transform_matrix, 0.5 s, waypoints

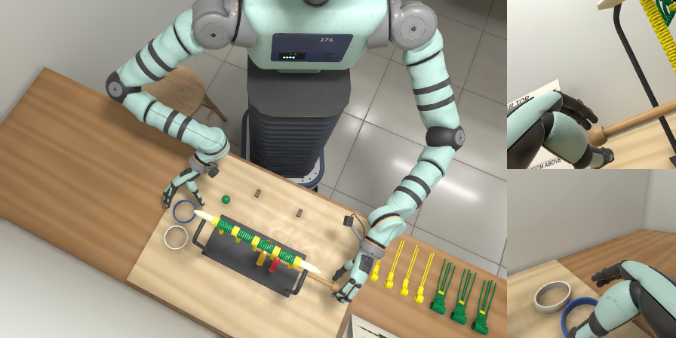R 441 -335 865, 74 4 -67, 7 -100 2, 81, tips 13 -11 103, 18 89 104, 4 89 105. L 663 77 937, 43 -53 -73, -81 12 -57, 38, tips 13 -14 105, 18 -65 105, 3 -65 105. Base. Camera 659 -131 1895, -30 -1 -95, -1 100 0
right matrix: 0.663 0.072 0.745 0.441 0.062 -0.997 0.041 -0.335 0.746 0.020 -0.666 0.865; gripper: 0.081; thumb: 0.013 -0.011 0.103; index: 0.018 0.089 0.104; middle: 0.004 0.089 0.105
left matrix: -0.392 -0.813 0.430 0.663 -0.837 0.121 -0.534 0.077 0.382 -0.569 -0.728 0.937; gripper: 0.038; thumb: 0.013 -0.014 0.105; index: 0.018 -0.065 0.105; middle: 0.003 -0.065 0.105
base: 0.000 0.000 0.000

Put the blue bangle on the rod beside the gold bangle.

right matrix: 0.682 0.075 0.727 0.440 0.101 -0.995 0.008 -0.344 0.724 0.068 -0.686 0.863
left matrix: -0.392 -0.813 0.430 0.663 -0.837 0.121 -0.534 0.078 0.382 -0.569 -0.728 0.937
